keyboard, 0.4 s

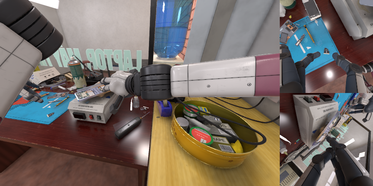R -116 170 356, -66 36 67, -66 -69 -28, 0, tips 0 25 136, 23 9 155, 0 33 156, -23 9 155. L -480 243 386, 26 90 35, 76 3 -65, 32, tips 0 26 145, 23 -101 131, 0 -24 146, -23 -103 129. Camera 1181, 0 49 87, 100 0 0

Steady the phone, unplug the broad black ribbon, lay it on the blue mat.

esc
